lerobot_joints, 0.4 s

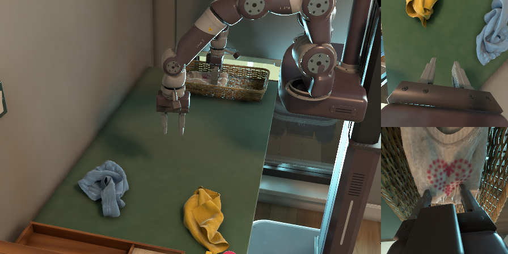R joints 29 67 7 88 0 17 -32, 436 -394 818, 1 -1 -100, 6 -100 1, 70. L joints 15 9 69 60 0 42 -95, 442 290 971, 0 0 -100, 99 17 0, 40. Torso joints 796. Base. Camera 116 1473 1744, 19 -83 -53, -97 -24 2
{"right_j1.pos": 28.6, "right_j2.pos": 67.4, "right_j3.pos": 7.2, "right_j4.pos": 87.7, "right_j5.pos": 0.0, "right_j6.pos": 17.1, "right_j7.pos": -31.9, "right_grip.pos": 75, "left_j1.pos": 15.0, "left_j2.pos": 9.0, "left_j3.pos": 69.5, "left_j4.pos": 59.8, "left_j5.pos": 0.1, "left_j6.pos": 41.7, "left_j7.pos": -95.3, "left_grip.pos": 42, "t1.pos": 796.2, "forward.pos": 0.0, "left.pos": 0.0, "turn_left.pos": 0.0}

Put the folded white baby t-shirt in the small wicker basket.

{"right_j1.pos": 28.6, "right_j2.pos": 68.0, "right_j3.pos": 7.1, "right_j4.pos": 87.0, "right_j5.pos": -0.1, "right_j6.pos": 17.2, "right_j7.pos": -31.8, "right_grip.pos": 84, "left_j1.pos": 15.0, "left_j2.pos": 9.0, "left_j3.pos": 69.5, "left_j4.pos": 59.7, "left_j5.pos": 0.1, "left_j6.pos": 41.7, "left_j7.pos": -95.3, "left_grip.pos": 42, "t1.pos": 796.2, "forward.pos": 0.1, "left.pos": 0.0, "turn_left.pos": 0.0}
